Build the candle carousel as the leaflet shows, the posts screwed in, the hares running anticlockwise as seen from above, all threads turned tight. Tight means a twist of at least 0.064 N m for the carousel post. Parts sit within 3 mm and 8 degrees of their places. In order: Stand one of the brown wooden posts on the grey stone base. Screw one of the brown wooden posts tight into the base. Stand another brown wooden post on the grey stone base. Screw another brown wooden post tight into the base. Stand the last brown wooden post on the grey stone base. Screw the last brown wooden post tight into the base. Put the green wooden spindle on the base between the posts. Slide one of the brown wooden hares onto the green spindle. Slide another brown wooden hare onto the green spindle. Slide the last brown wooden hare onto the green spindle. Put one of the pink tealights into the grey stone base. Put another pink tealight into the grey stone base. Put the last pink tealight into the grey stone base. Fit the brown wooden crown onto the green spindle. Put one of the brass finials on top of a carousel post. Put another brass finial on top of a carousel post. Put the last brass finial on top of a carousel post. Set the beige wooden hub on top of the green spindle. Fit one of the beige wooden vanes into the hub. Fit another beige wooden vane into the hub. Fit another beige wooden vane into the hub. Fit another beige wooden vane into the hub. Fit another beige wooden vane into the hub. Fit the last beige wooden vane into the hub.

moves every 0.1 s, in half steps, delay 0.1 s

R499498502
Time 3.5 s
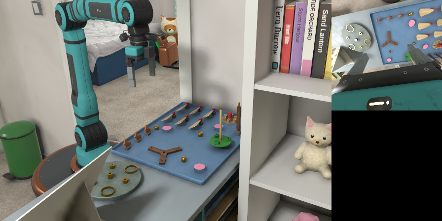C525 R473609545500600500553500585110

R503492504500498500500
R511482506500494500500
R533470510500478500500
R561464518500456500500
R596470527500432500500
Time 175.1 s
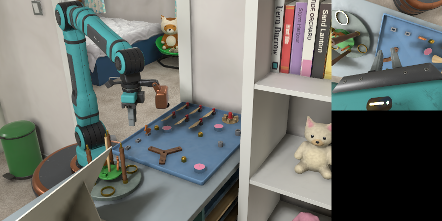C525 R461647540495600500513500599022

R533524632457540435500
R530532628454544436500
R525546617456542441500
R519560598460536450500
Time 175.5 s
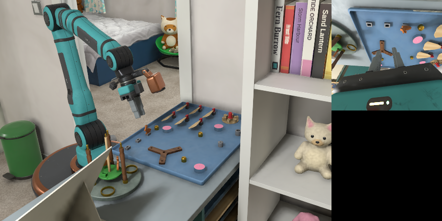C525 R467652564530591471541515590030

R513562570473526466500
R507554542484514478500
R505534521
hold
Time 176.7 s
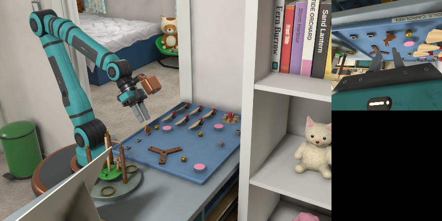C525 R469663576541577452557519580030

hold
R498506499500500500492
R499516497
R499530497500498500500
R499538497
R499536497
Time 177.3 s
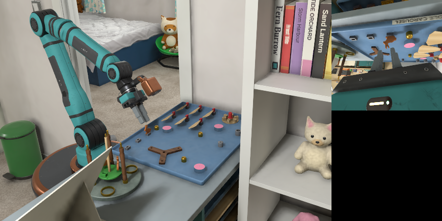C525 R469664576541577452557519580022

R498528499
hold
hold
hold
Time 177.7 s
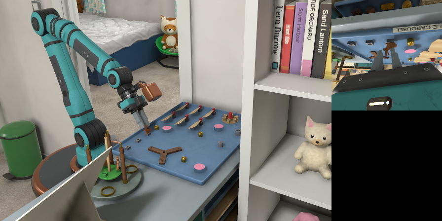C525 R469670575542577453556519581022

R500498500500500500484
hold
hold
hold
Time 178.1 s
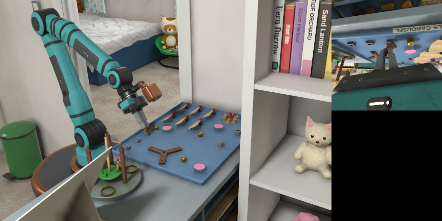C525 R469670575542577453556519581010

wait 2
R499500502500500500504
R499498502
R499490502
R498478499
R496454491500494500500
R494432481500490500500
R489420465500480500500
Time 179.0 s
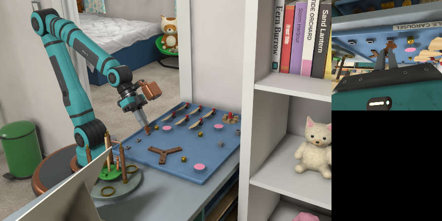C525 R469668575542578453556519581010

R486418452500472500500
R483422442500464500500
R480426429500456500500
R477426418498450499500
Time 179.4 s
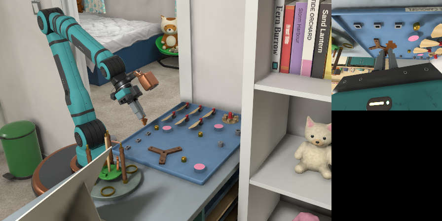C525 R467655568548578459544519588010

R472426407498444499500
R468424393498438499500
R462422381500432500500
R457424370500428500500
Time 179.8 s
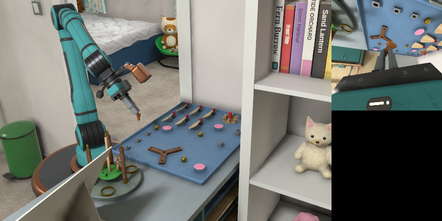C525 R463643554558577475515519597010

R455428366502426501500
R451432364502426501500
R449436363502424501500
R448442361500422500500
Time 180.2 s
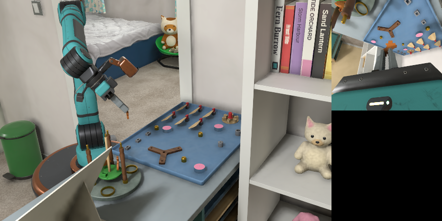C525 R456630532563577501475519595010

R448452361500420500500
R447466362502420501500
R447488371501422503500
R453524390501430503500
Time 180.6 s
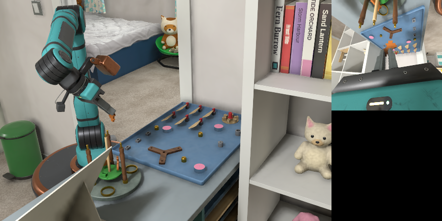C525 R448622509557577528436520575010

R464564414501444503500
R478608446501464503500
R489636474
R497640492
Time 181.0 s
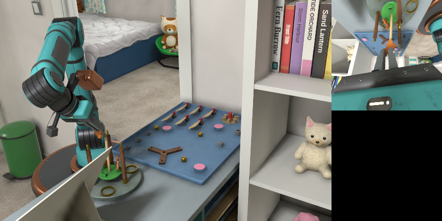C525 R441627493545577545416520551010

R497624501499498502500
R499590502
R499558502
R499528502
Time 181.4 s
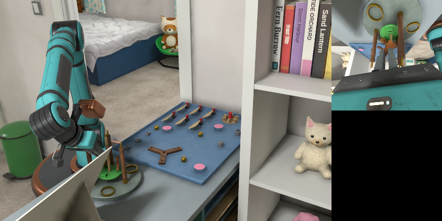C525 R441651491542577547413519546010

hold
hold
hold
hold
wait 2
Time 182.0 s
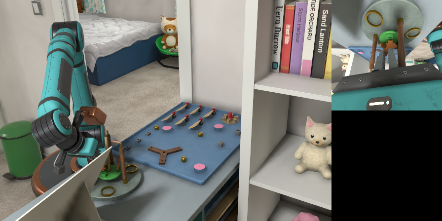C525 R440655491542578547413519546010

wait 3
R501500503501500498500
R503504504
R503510504502500496500
R503514504
R501516503
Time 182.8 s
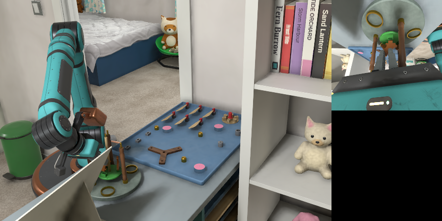C525 R441656491543577548413519546010

R501514503501500498500
R499510502
R499508502
hold
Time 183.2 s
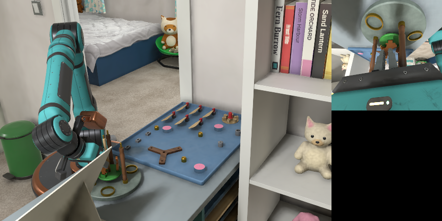C525 R441659491544576548414520546010

hold
hold
R499496502
hold
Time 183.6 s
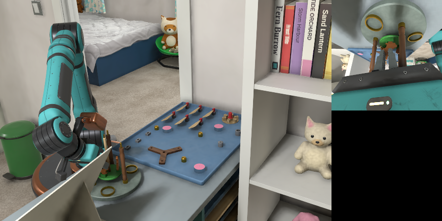C525 R441660491544576548414520546010

hold
R499502502
R499506502
R499506502
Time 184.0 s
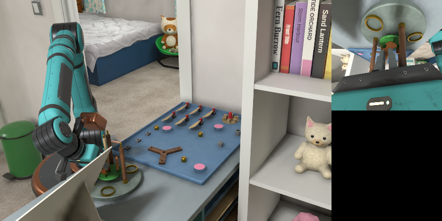C525 R441660491544576548414520546010

R499502502500500500510
R499500502500500500506
R499498502
hold
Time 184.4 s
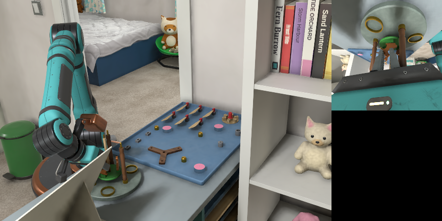C525 R441661491543576548414520546016

R499496502
R499488502
R501474503
R501444503
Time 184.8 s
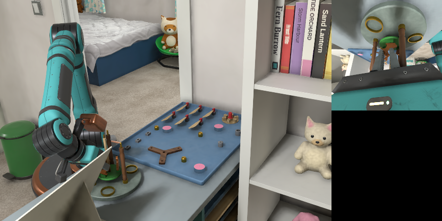C525 R441660491544576548414520546016

R506414505497500501500
R519388507493500505500
R537378512485500508500
R568390517474502516500
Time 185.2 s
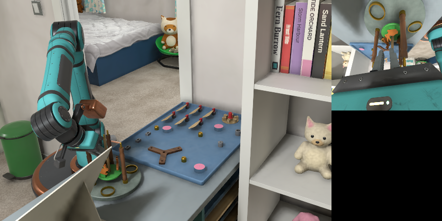C525 R442649491543577547414520546016

R595414522464504522500
R619450528457506527500
R633482531452506532500
R639512532451508533500
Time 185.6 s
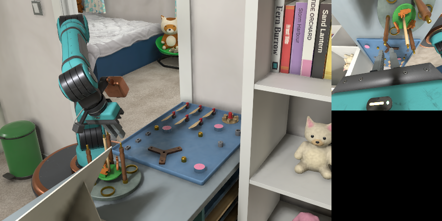C525 R455634494534588532412518544016

R642532531451508533538
R640546530454510532500
R637556531457510532500
R635564531458510533500
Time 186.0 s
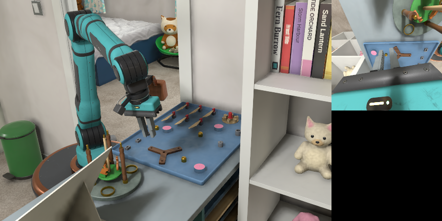C525 R481639499514599503411511545017

R630572531457510534500
R627578530457512534500
R620582529459512535500
R603582524464512531500
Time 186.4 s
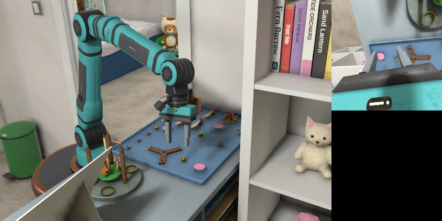C525 R503651503493598479413504549054

R581580522471510526500
R553564516481506515500
R530544511489502508500
R512524506
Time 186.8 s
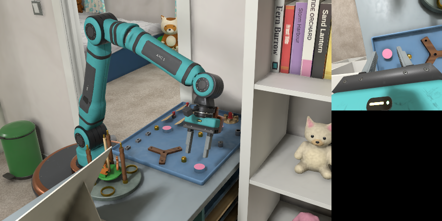C525 R516664506478591465415500553054

hold
hold
hold
hold
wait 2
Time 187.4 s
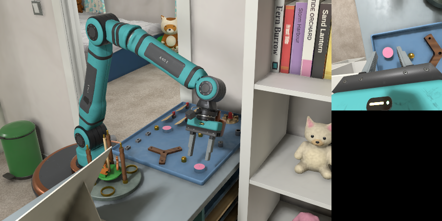C525 R517667507478591464415500553054

R498496499
hold
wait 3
R499504502
R499512502
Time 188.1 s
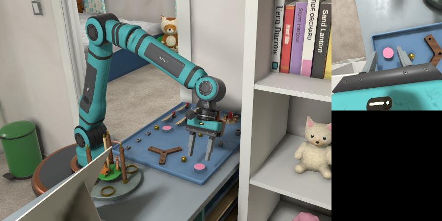C525 R517666506478591464415500553054

R500526500
R500534500
R500540500
R499538502
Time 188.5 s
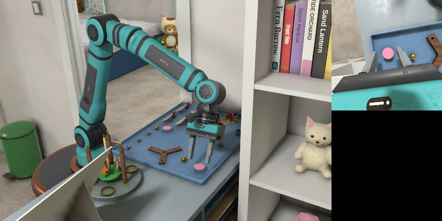C525 R517670506478591464415500553054

R499530502
R499520502
hold
hold
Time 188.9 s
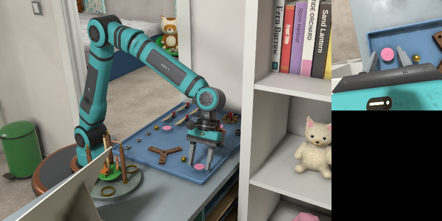C525 R517676506478591464415500553054

hold
R499498502500500500477
hold
hold
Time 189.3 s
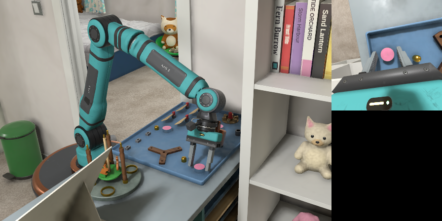C525 R517677506478591464415500553051

hold
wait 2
R496484503
R492470503500502500500
R469444504500506500500
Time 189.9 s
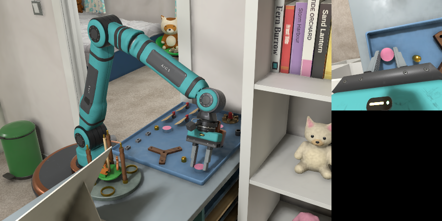C525 R517677506478591464415500553037

R440426503500510500500
R401420505500514500500
R368428506500518500500
R344448505500522500500
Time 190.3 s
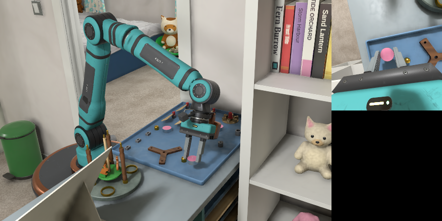C525 R509666506476591465418500557037

R331466505499524502500
R325484506499524502500
R327502507499524502500
R348522507500522500500
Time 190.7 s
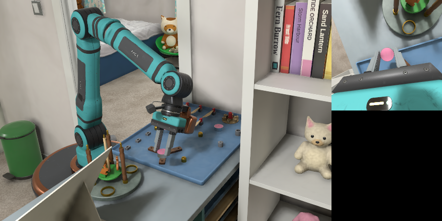C525 R486660507473591468424500565037

R376536505502518501500
R419542505501512503500
R453536503
R480522503499504502500
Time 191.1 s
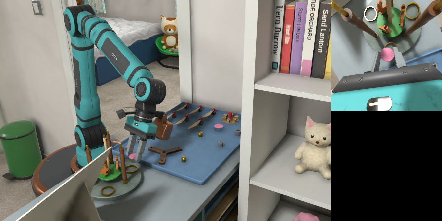C525 R460665507469591472433500574037

hold
hold
hold
hold
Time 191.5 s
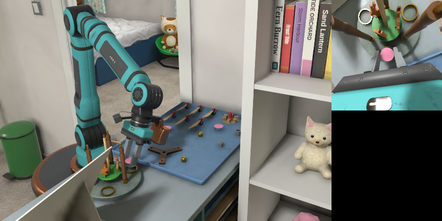C525 R458668508468590472434500575037

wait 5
R499502502
R499506502
R499512502
R499516502
R499518502
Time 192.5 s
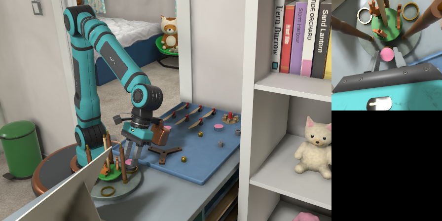C525 R458669507468590472434500575037

R499518502
R499514502499500497500
R499510502
hold
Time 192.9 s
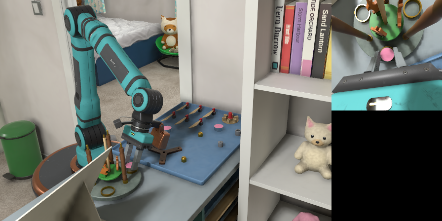C525 R458673507468591472434500575037

hold
hold
hold
R501496503500500500510
R501496503500500500507
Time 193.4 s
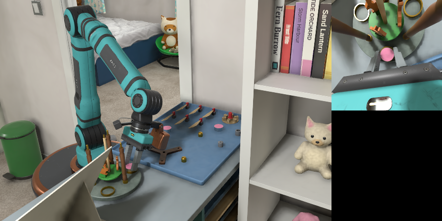C525 R458673507469591472434501575037

hold
R499498502
R498492504
R500484504
R506466519501504498500
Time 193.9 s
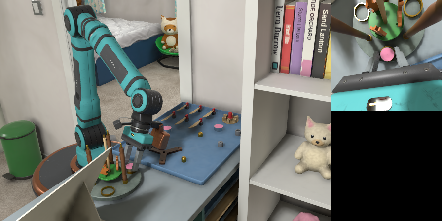C525 R458673507469591472434501575044

R515448537505510496500
R526436567506520492500
R539436599509530487500
R551446628511536483500
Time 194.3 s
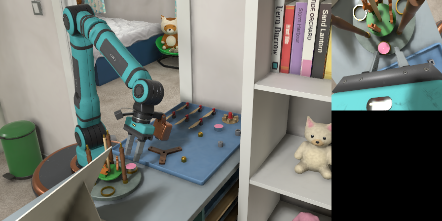C525 R461665514470592476439500580044

R559460643513540480500
R563474652514542478500
R567486654512542477500
R566494656510542476510
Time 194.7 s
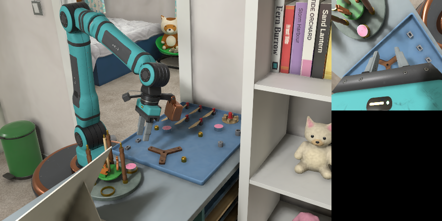C525 R470659537476596488459501591044

R568500657509542478500
R567508654508542475500
R568516652507542474500
R562526638504540475500
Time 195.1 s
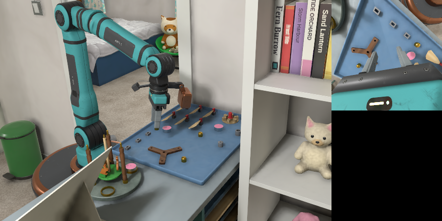C525 R480659559485599496479501598054

R553536620503536477500
R538540587502528483500
R523538555504518488500
R512526529
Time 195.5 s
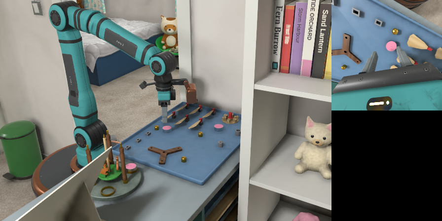C525 R490665580498600499501501600054

R505514512
hold
hold
hold
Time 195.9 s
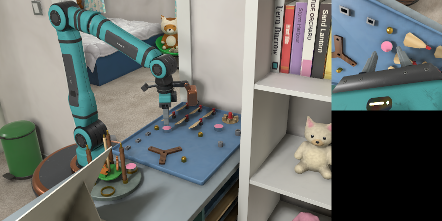C525 R491667583500600500503500600054

hold
R499504502498500499500
R498512504
R496526503
R497536501
R497540501
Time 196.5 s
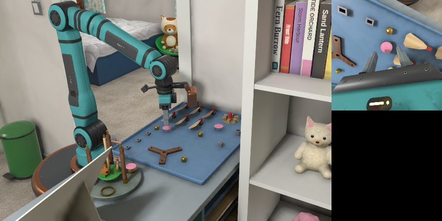C525 R491669583500600500503500600054

R499540502
R499530502
R499520502
hold
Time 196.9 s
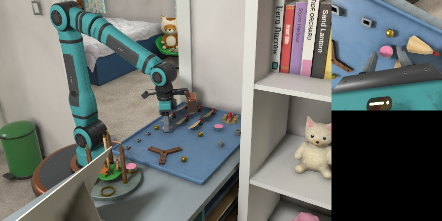C525 R491676583500600500503500600054

R497504501
hold
R497498501500500500477
hold
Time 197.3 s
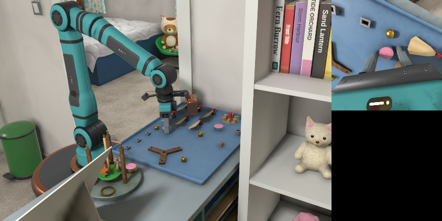C525 R491678583500600500503500600054

hold
R500498500
hold
hold
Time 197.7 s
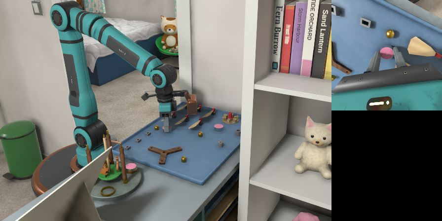C525 R491678583500600500503500600037

hold
R495486502500506500500
R487472500500514500500
R463448492500536500500
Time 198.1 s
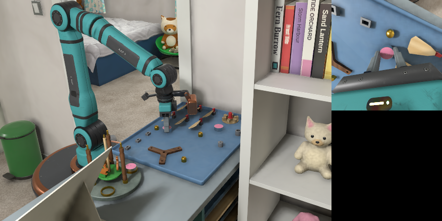C525 R491677583500600500505500600037

R437430483500558500500
R401422469500580500500
R374422457500594500500
R356432443499602502500
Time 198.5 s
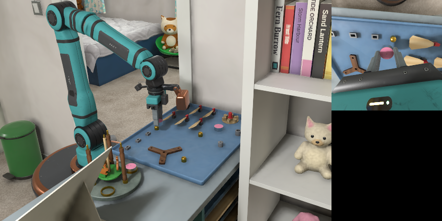C525 R480666579501600500538500593037

R348442433499604502500
R351450418499606502500
R357456406499606502500
R368462389498608504500
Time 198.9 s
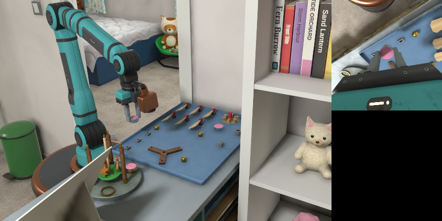C525 R456657568502600501584498555037

R377468376498608504500
R394474362498604504500
R406480350498596504500
R424488341500574504500
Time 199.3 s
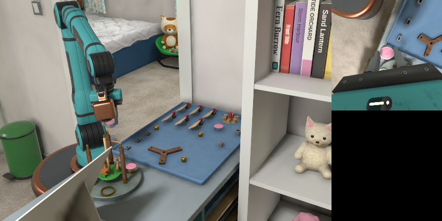C525 R437651548501600500600499497037

R441500336499550502500
R457522340499526502500
R471544352
R483572385
